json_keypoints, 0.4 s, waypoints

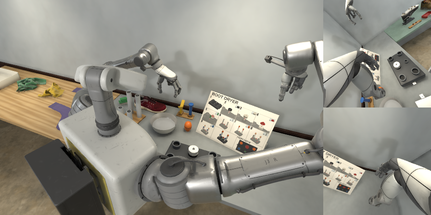R 721 -289 519, 0 0 -100, 100 -8 0, 69, tips 12 8 134, 26 93 135, 7 94 135, -11 43 71. L 531 197 398, 0 0 -100, -42 91 0, 69, tips 12 -8 134, 26 -93 136, 7 -94 135, -11 -43 71. Base. Camera -150 -424 993, 57 56 -60, 69 -72 -1
{"right": {"points": [720.8, -288.8, 639.1, 676.4, -285.7, 519.0, 765.6, -293.0, 519.3], "thumb": [11.6, 7.8, 134.0], "index": [26.1, 93.4, 135.3], "middle": [6.7, 93.6, 135.3], "ring": [-10.8, 43.5, 71.4]}, "left": {"points": [530.4, 197.4, 517.8, 511.7, 237.8, 397.7, 549.3, 156.9, 397.8], "thumb": [11.6, -8.0, 134.0], "index": [25.7, -93.3, 135.6], "middle": [7.1, -93.6, 135.5], "ring": [-10.7, -43.4, 71.2]}, "base": [0.0, 0.0, 0.000]}

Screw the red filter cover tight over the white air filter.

{"right": {"points": [718.9, -292.3, 639.4, 675.1, -289.0, 519.3, 763.6, -296.2, 519.6], "thumb": [11.9, 7.8, 134.0], "index": [26.0, 93.5, 135.4], "middle": [6.6, 93.3, 135.3], "ring": [-10.8, 44.0, 70.3]}, "left": {"points": [529.4, 194.2, 519.3, 510.7, 235.1, 399.4, 547.6, 153.6, 399.2], "thumb": [12.1, -8.2, 134.0], "index": [25.7, -93.5, 135.6], "middle": [7.1, -93.4, 135.5], "ring": [-10.7, -43.7, 70.4]}, "base": [-79.8, -40.0, 0.011]}
